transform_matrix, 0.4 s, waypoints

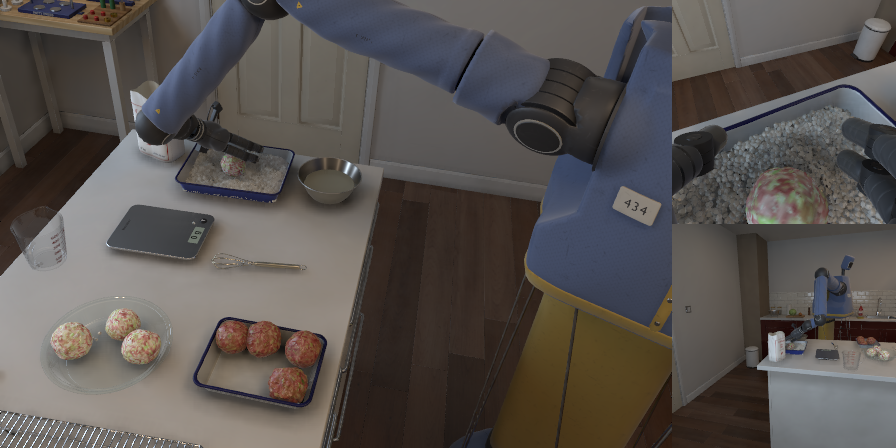R -25 -1041 978, -80 7 -59, 9 100 0, 98, tips 0 -61 176, 15 59 178, -15 59 178. Base. Camera 1088 -60 1890, -67 -40 -62, -55 83 6
matrix: -0.588 0.087 -0.804 -0.025 0.052 0.996 0.070 -1.041 0.807 -0.001 -0.590 0.978; gripper: 0.098; thumb: 0.000 -0.061 0.176; index: 0.015 0.059 0.178; middle: -0.015 0.059 0.178
base: 0.000 0.000 0.000

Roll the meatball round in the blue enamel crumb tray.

matrix: -0.559 0.088 -0.824 -0.027 0.051 0.996 0.072 -1.041 0.827 -0.002 -0.561 0.979; thumb: 0.000 -0.061 0.177; middle: -0.015 0.060 0.178
